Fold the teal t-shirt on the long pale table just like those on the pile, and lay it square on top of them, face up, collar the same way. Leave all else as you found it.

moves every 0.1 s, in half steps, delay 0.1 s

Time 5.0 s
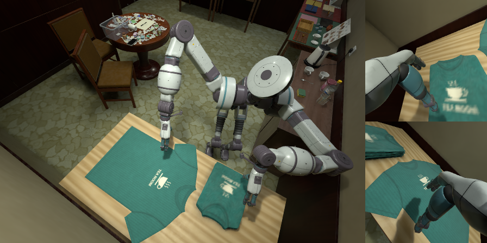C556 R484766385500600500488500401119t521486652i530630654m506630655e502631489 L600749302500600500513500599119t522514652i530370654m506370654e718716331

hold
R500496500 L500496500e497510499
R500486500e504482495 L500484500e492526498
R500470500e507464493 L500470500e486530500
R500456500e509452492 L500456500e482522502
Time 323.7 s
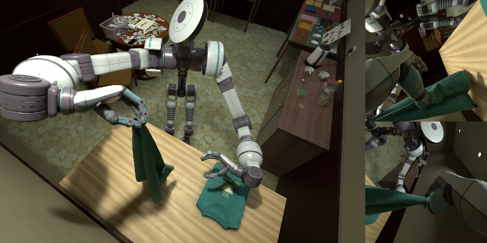C556 R472608316572563472547486587000t519553650i527570654m506567653e391626397 L543736328405526482520502402080t521492653i530392655m506391654e618750413

R498498501500498500500 L499498498497500499500
hold
L500500500
hold
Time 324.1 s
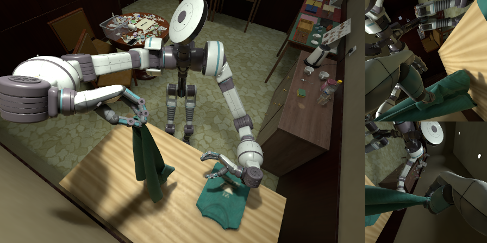C556 R472608316572564473545486588000t519553650i527570654m506567653e392626396 L543735327405526482519500402080t521492653i530392655m506391654e619748413

hold
hold
hold
hold
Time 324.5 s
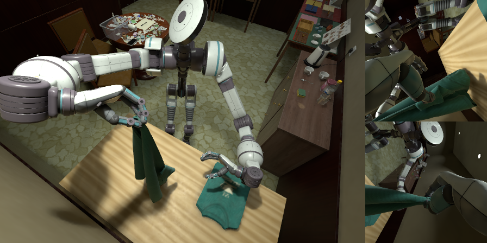C556 R472608316572564473545486588000t519553650i527570654m506567653e392626396 L543736327405526482519500402080t521492653i530392655m506391654e619748413

hold
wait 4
L493500505500498500500t500499500i500501500m500501500
L487500509500496500500t500496500i500504500m500504500
L479502515500492500500t500495500i500505500m500505500
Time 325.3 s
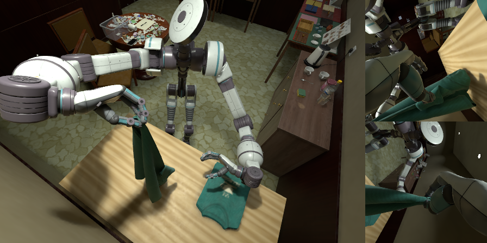C556 R472608316572564473545486588000t519553650i527570654m506567653e392626396 L543736327405526481519500402080t521492653i530392655m506392654e619749413

L472500516499490503500i500505500m500505500
L466502521499488503500t500496500i500505500m500505500
L460504523499486503500t500496500i500504500m500505500
L455504526499484503500m500501500
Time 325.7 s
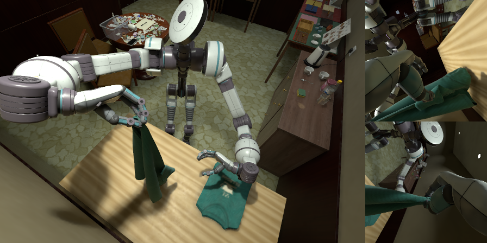C556 R472608316572564473545486588000t519553650i527570654m506567653e392626396 L538736330406525476524500403070t521487653i530397655m506397654e619753418

L452504525498482504500t501487499i500508499m500504499e501532540
L452504525498482504500t500499500i500501500m500501500
L455506523498482504500t500495500i500504500m500503500
L454504522499482503500t499505500i500497500m500499500
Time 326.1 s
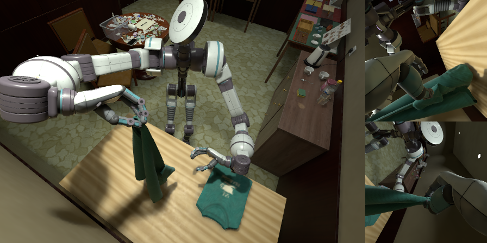C556 R472608316572564473545486588000t519553650i527570654m506567653e392626396 L528737335410524464537500407055t522478653i530404654m506402654e619759426

L455506519499482503500t499500500i500501500m500501500
L455506519499482503500
L457506515498482504500t500494500i500504500m500502500
L455506509498484504500t500499500i500501500m500501500
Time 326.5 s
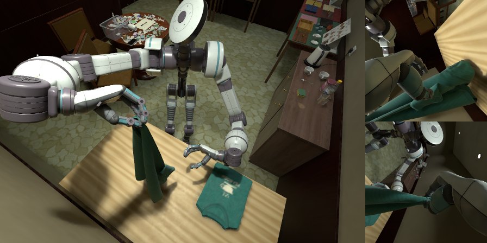C556 R472608316572564473545486588000t519553650i527570654m506567653e392626396 L519738338415522453548500413058t521481653i530403654m506402654e617765433

L451508499498484504500t501498500i500501500
L448508492498484504500t500502500m500502500
L447508486498484504500t500499500i500501500m500501500
L450508481498486504500t500501500i501500500m500499500e473514499
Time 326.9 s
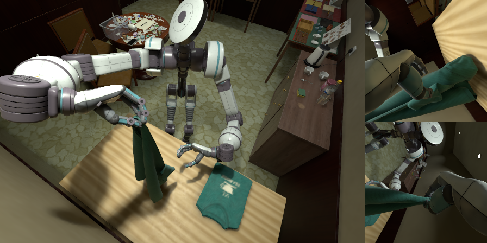C556 R472608316572564473545486588000t519553650i527570654m506567653e392626396 L510739338420519443558500419054t521478653i530405654m506403654e612769437

L454508478498488501500t500495500i500503500m500501500e472510495
L457508476498492501500t500499500i500501500e471506486
L458504473t500498500m500501500
L463506470t500501500m500502500
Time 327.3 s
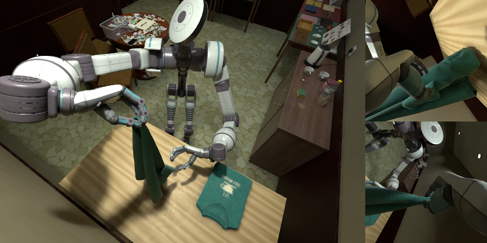C556 R472607316572564473545486588000t519553650i527570654m506567653e392626396 L500740333425517436565500424050t521476653i530407654m506404654e606772436

L467506469
L472506473
L476506480
L484502484
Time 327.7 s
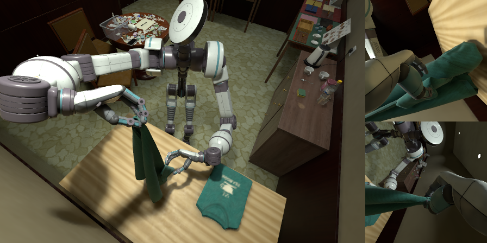C556 R472608316572564473545486588000t519553650i527570654m506567653e392626396 L493741327425517436565500424050t521477653i530407654m506406654e600772430

L490502485
L494500492
hold
hold
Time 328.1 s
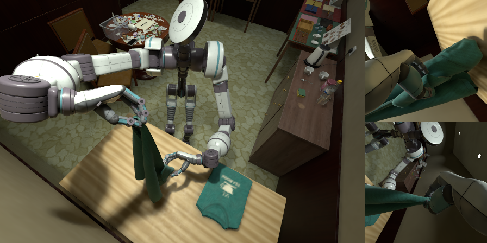C556 R472608316572564473545486588000t519553650i527570654m506567653e392626396 L491742325425517436565500424050t521477653i530407654m506406654e598771428

hold
hold
hold
hold
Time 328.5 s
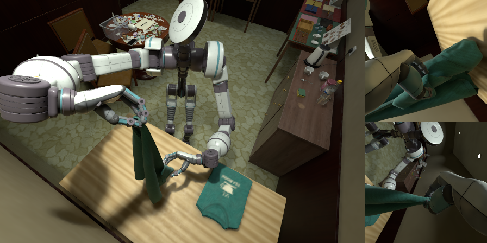C556 R472608316572564473545486588000t519553650i527570654m506567653e392626396 L491742325425517436565500424050t521477653i530407654m506406654e598771428

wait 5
Lt500499500i500501500m500501500
Lt500496500i500504500m500504500
Lt500493499m500502500
Lt500499500i500500501m500500501
Lt500499500i500501500m500502500
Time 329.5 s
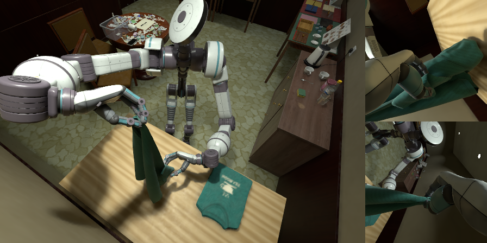C556 R472608316572564473545486588000t519553650i527570654m506567653e392626396 L491742325425517436565500424044t521474653i530410654m506409654e598771428

Lt500494499i500505499m500503499
Lt501484497i500512497m500506498
Lt502473493i500518496m500509498
Lt503469490i500520494m500511497
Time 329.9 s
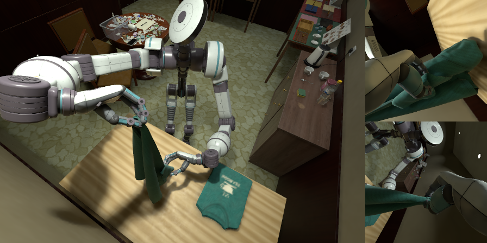C556 R472608316572564473545486588000t519553650i527570654m506567653e392626396 L491742325425517436565500424033t522467652i530415654m506412653e598771428

Lt503475491i500517495m500511497
Lt498518506i500490504m500497502
Lt498517506m500494504
Lt499503502i499500501m500499502
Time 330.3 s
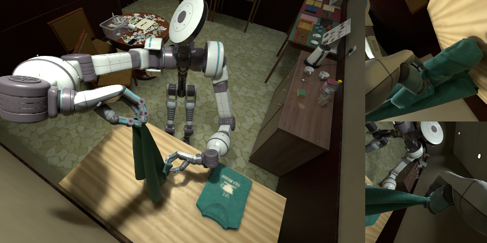C556 R472608316572564473545486588000t519553650i527570654m506567653e392626396 L491742325425517436565500424003t523448648i530426651m506423651e598771428

Lt502482494i500513496m500508498
Lt502481495i500513497m500508498
Lt499509503i500494502m500498501
Lm500498502
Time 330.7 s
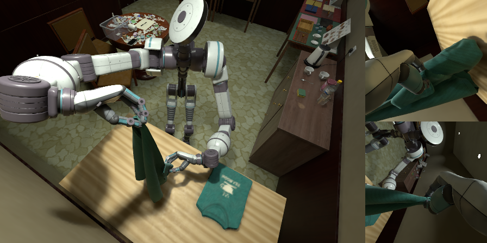C556 R472608316572564473545486588000t519553650i527570654m506567653e392626396 L491742325425517436565500424002t523448649i530428652m506424652e598771428

Lt500506502i500498501
Lt501489497i500508498m500504499
Lt503478492i500515495m500507497
Lt502479492i500514495m500508497
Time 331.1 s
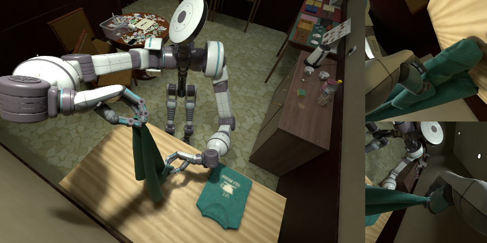C556 R472608316572564473545486588000t519553650i527570654m506567653e392626396 L491742325425517436565500424011t522455652i530425654m506422654e598771428

Lt503475488i499517493m501509496
Lt503475488i499518493
Lt504474488i499519493m500506498
Lt504474488i500520492m500506498
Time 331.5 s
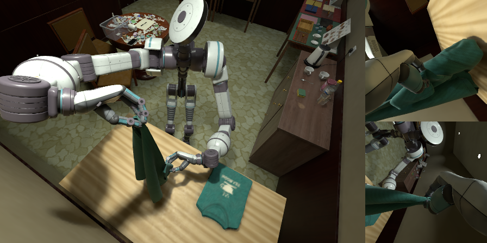C556 R472608316572564473545486588000t519553650i527570654m506567653e392626396 L491742325425517436565500424000t522447649i529428653m506429651e598771428

Lt504473488i500521492m500507498
Lt505472487i500522491m501508497
hold
Lt505471486i501523490m500509496
hold
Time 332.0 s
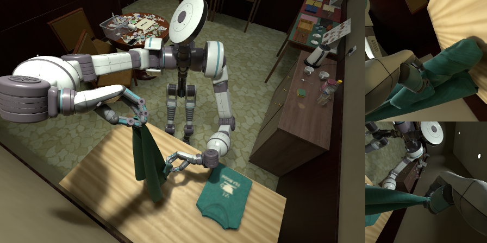C556 R472608316572564473545486588000t519553650i527570654m506567653e392626396 L491742325425517436565500424000t521447650i528428653m506430652e598771428

hold
hold
hold
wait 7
R499500496500502500500 L504498502502498499500
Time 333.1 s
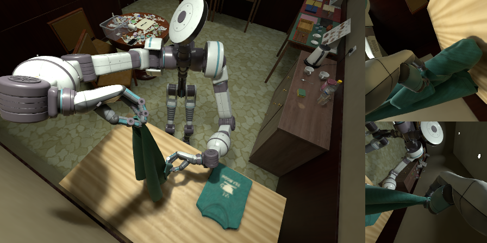C556 R472608316572564473545486588000t519553650i527570654m506567653e392626396 L491742325425517436565500424000t522445650i533429653m505430652e598771428

R500500493500506500500 L507494507505498497500
R500500490500508500500 L512488511508498497500
R499498488500508500500 L513484513508498497500i496522491
R497500485500510500500 L517484515511498498500
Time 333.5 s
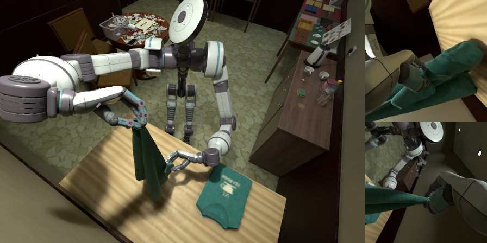C556 R472608315571564470548486586000t519553650i527570654m506567653e392626396 L492740326426521436566502425000t522445650i533429653m505430652e599771428

R498502482498512501500 L520480518512496497500
R498502479498516501500 L522476521515496494500t504472486i496523490m501509497
R499500477500516500500 L523474523515496494500
R498502475500518500500e491494508 L526470524517496493500
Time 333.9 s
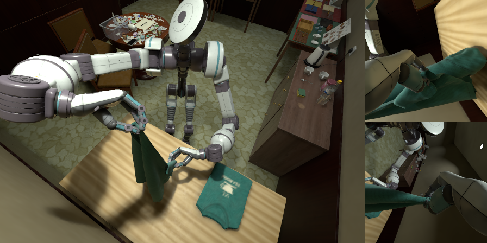C556 R471608310568564464556487582000t519553650i527570654m506567653e391626397 L496737330429529436568507427000t522445650i534430654m505431652e604769428

R500504471499520498500e488494511 L530468526519496492500t504471486m501509496
R499504470499522498500 L532460526522494493500
R499508467500524500500 L532462529523494491500
R498508465500524500500 L532458526523494491500m501510496
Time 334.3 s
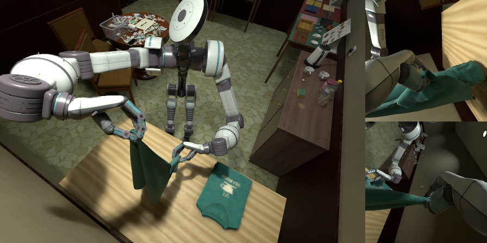C556 R471609304562564455567486573000t519553650i527570654m506567653e389625399 L503731335433541438571513431000t522445650i535430654m506431653e611763427

R499502467498526501500 L531454525523494491500t504471485i494523490
R498506465498526501500 L530454526526494492500
R499506467499526498500 L529454524526494492500
R501506466499524498500 L529452524523494491500t505470485i497524489
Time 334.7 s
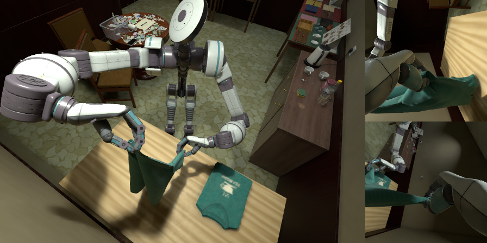C556 R471610296553564445579487560000t519553650i527570654m506567653e388624400 L509722341439555444575519437000t520445650i531429654m506431653e618757424

R501508466500524500500 L528454520520494491500t506470485
R502506464498524501500 L525452519516492492500i498525489m501511495
R504508466498526501500 L525452519512492492500
R502508467497526499500 L525450522509492492500
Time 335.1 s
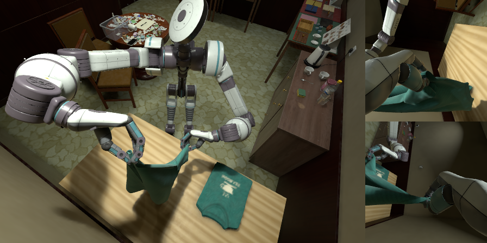C556 R470612289543565437588487547000t519553650i527570654m506567653e387623401 L515714345445566448580522444000t521445651i533430654m506431653e624749420

R503506469497526499500 L525448522506492491500
R500508468498522501500 L525446519508490490500
R504510466499520503500 L524446520509490492500t505469485
R502510464498520504500e512478504 L524444518509490492500
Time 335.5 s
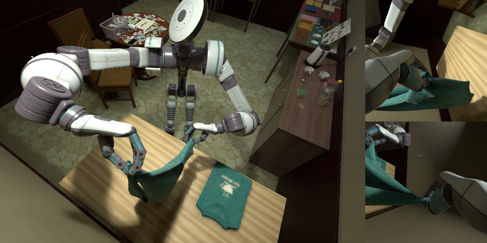C556 R470614282532565431594488532000t519553650i527570654m506567653e387622402 L520703350453572449584520450000t521445651i535431654m506431653e629741416

R505510465496520505500e511482505 L524446518509492492500
R505512468496520505500e512484499 L523444516508492490500t505469484m501512494
R505506468496518505500e516482499 L520438515506490491500
R503510469496518505500 L517440515507490493500
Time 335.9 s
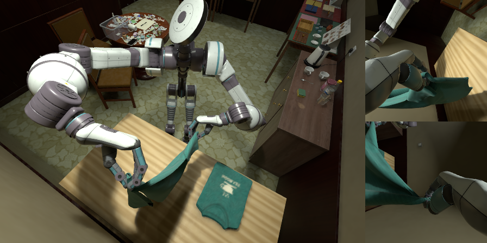C556 R471616274520564426598491519000t519553650i527570654m506567653e390619402 L525693353461577450589517457000t521445651i535431654m506430654e633733411

R504518466498518504500 L517446515509492492500
R504516466498520504500 L518442509509492492500
R505512465496520505500 L517440508508490490500
R506516467497518507500 L516442506509490492500
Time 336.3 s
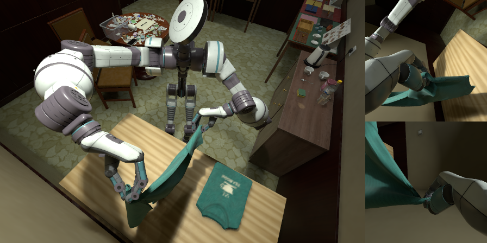C556 R471619268510564424599494508000t519553650i527570654m506567653e393616401 L528683355468581452592514462000t521445651i535431654m506430654e635722405

R505516468497518507500 L513442505509492492500
R505516468498520504500 L514442503508494494500
R506518467496520505500 L514442503509496496500
R506518467496518505500 L516442502509496496500
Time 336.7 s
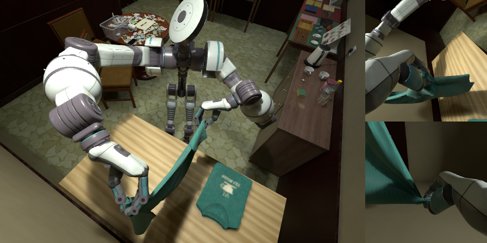C556 R472623261496563422600498493000t519553650i527570654m506567653e399612400 L532670357475586456594511469000t521445651i535431654m506430654e635710399

R509520467497518507500 L513442501509496496500
R506520467499518506500 L513442501509496496500
R506520467496518505500 L513442501511496498500
R506518467496520505500 L513440501511496498500
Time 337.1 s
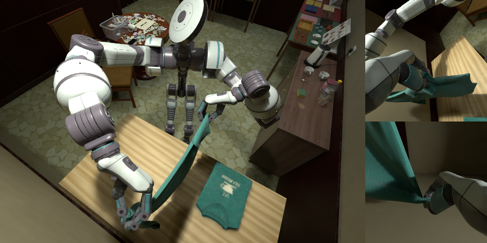C556 R472627254485562423598501481000t519553650i527570654m506567653e405609398 L535659357479590461595510472000t521445651i535431654m506430654e633700394

R509520470496518505500 L512442499509496496500
R509518470496518505500 L509444499508496497500
R505520472498516504500 L511448498508496497500
R506518474498514504500e537496487 L509452499508496497500
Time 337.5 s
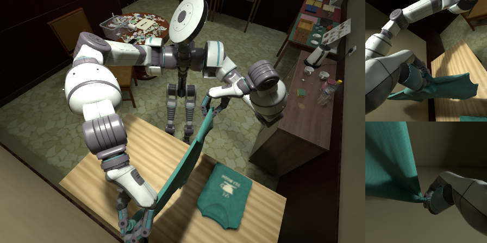C556 R473631247473560424595504469000t519553650i527570654m506567653e414606396 L537648357481592467596510475000t521445651i535431654m506430654e631690390

R506516477499514506500e531504486 L508456497506496498500
R505516479498512504500e528508484 L504462499506496498500e503456498
R504512481498510504500e524506486 L506466498505498497500e517448508
R504510485498508504500e521506488 L506468498503498498500e514454507
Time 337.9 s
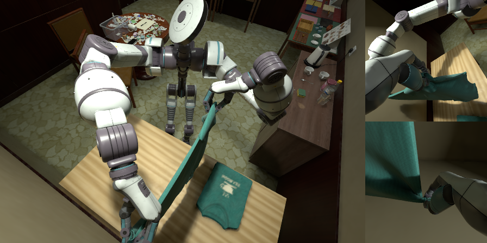C556 R474635243465559427592506461000t519553650i527570654m506567653e420606393 L539639357484594471597510478000t521445651i535431654m506430654e630682388

R504506488499508503500e518508490 L504472499503498501500
R503508491498508501500 L503480501503498501500
R502508489 L502486499
R501502494498502501500 L502492499502500499500
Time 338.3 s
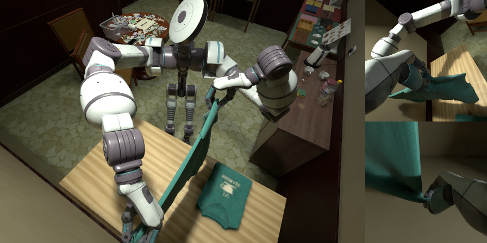C556 R475636241460557428590507456000t519553650i527570654m506567653e424608391 L540634357485595473597510479000t521445651i535431654m506430654e631675388

R499502498
hold
hold
hold
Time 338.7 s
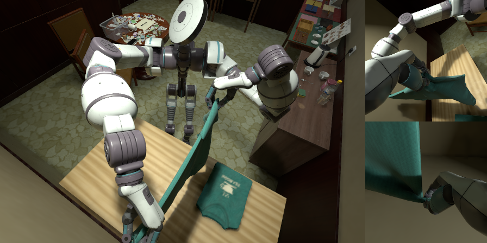C556 R475636240460557428589507456000t519553650i527570654m506567653e425607391 L540634356485595474597509479000t521445651i535431654m506430654e630674388

hold
hold
hold
hold
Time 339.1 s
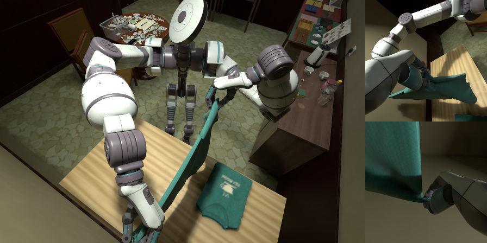C556 R475636240460557428589507456000t519553650i527570654m506567653e425608391 L540634356485595474597509479000t521445651i535431654m506430654e630674388

hold
hold
hold
hold
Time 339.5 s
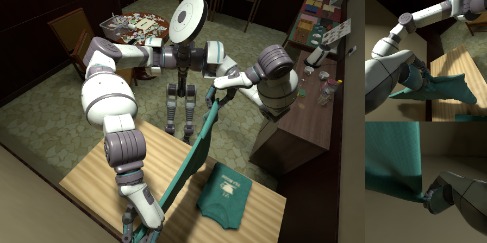C556 R475636240460557428589507456000t519553650i527570654m506567653e425607391 L540634357485595474597509479000t521445651i535431654m506430654e630674388

hold
hold
hold
hold
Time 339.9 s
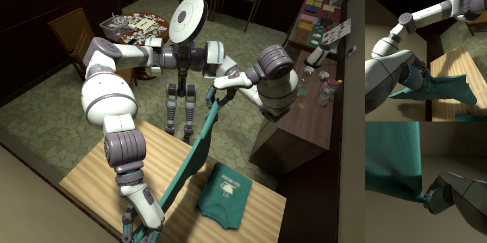C556 R475636240460557428589507456000t519553650i527570654m506567653e425608391 L540634356485595474597509479000t521445651i535431654m506430654e630674388

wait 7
R500506500 L499506503
R498514501 L499514503499502498500
R497524502502500499500 L498522504499506498500
R496528505e480512499 L496528505499508498500
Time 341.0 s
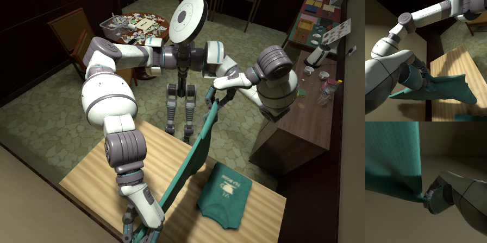C556 R475638240460557428589507456000t519553650i527570654m506567653e425608391 L540635357485595473597509479000t521445651i535431654m506430654e631675388

R493532507503500498500e475518495 L494532509499508498500
R490534510e473516496 L491532511499508498500
R480532514 L482532517501508497500
R476532521502500499500 L473534521501508497500
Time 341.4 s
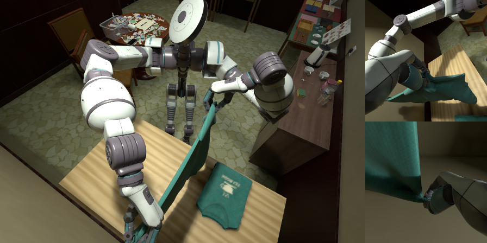C556 R473644242460559430589507456000t519553650i527570654m506567653e420610391 L539641358485595473596508474000t521445651i535431654m506430654e631680389

R461532529503500498500 L461534529499508496500
R450534534e433516519 L452534533499510496500
R443538534503500498500e427522521 L446536534501510497500
R444542531503500498500 L442538532501510497500
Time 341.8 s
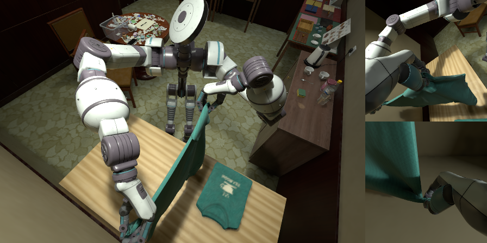C556 R467650247461560430589507456000t519553650i527570654m506567653e411611395 L532648363486595474595505468000t521445651i535431654m506430654e629683387

R444540528503500498500 L445538530501510497500
R450540529503500498500 L450538529501510497500
R451542528503500498500e440530519 L451540528501510497500
R451542528504500499500e442536515 L450540529501510497500
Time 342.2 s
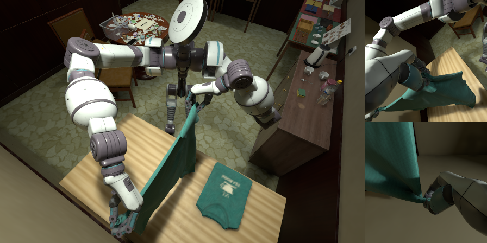C556 R456658253462562431590506456000t519553650i527570654m506567653e398613399 L521656369486596475592503462000t521445651i535431654m506430654e623687384

R446544527504502499500e446532517 L449540528501512497500
R445540526503502498500e451522524 L449542528501512497500
R449544528505500497500e452522525 L450544527501510497500
R453544527 L451544528501510497500
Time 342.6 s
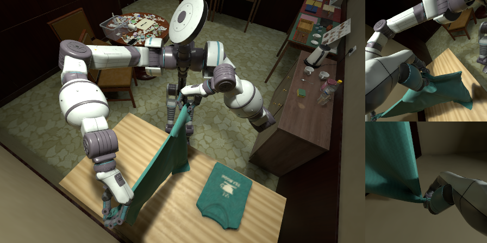C556 R446667259462563433589507456000t519553650i527570654m506567653e387619404 L511664375487596476589501455000t521445651i535431654m506430654e617691381

R455544526503500498500 L453542527501510497500
R454548524504500499500 L453544527501510497500
R454550524504500499500e455544516 L455546526501508497500
R455546523503500498500e451548521 L455548526501508497500
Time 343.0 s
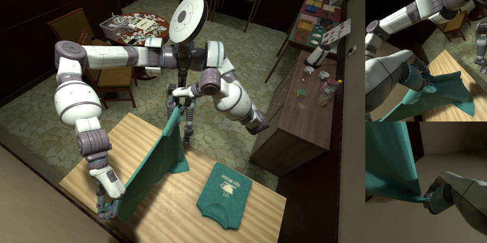C556 R437676264463566434590506456000t519553650i527570654m506567653e379624408 L501673380488597477586499449000t521445651i535431654m506430654e610695379

R453550523505500497500 L456550525502508499500
R455544523 L455546526500510500500
R455552526503500498500 L458550526501510497500
R456552525503500498500 L456550525501510497500
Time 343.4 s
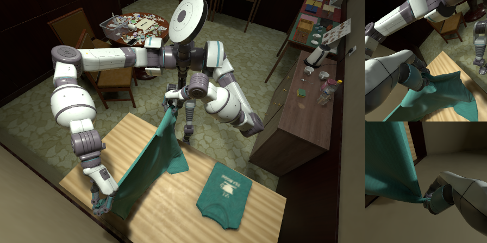C556 R428685269464568436590506456000t519553650i527570654m506567653e370632413 L492683385488597478583498444000t521445651i535431654m506430654e604700377

R455546523503500498500 L455548523501510497500
R455550523504500499500 L454550524502508499500
R455552523504500499500e474522522 L456548525502506499500
R455550523503500498500e475520524 L458548526500504500500
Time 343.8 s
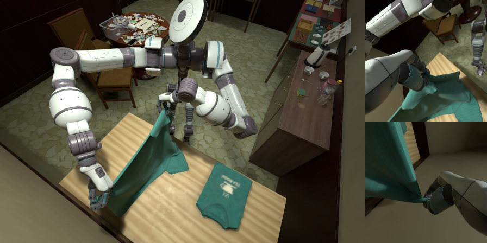C556 R419695274465570437590506457000t519553650i527570654m506567653e363638417 L483693390489597480579496439000t521445651i535431654m506430654e597705376

R456546525503500498500 L458548526500504500500
R456546525503500498500 L455548526500502500500
R456550525503502498500 L455548526502500499500
R455552523505502497500 L456550525
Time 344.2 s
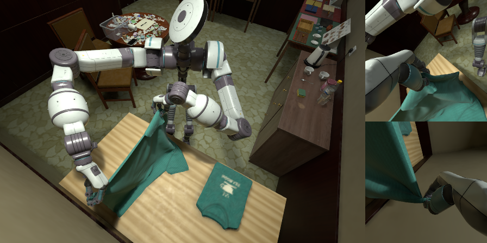C556 R410705279466571439590506457000t519553650i527570654m506567653e358643423 L474703395489597480578496437000t521445651i535431654m506430654e590711376

R455550523 L456550525502500499500
R455550523504500499500 L457550522
R458550524504500499500 L456548525
R456548525503500498500 L456548525503500501500
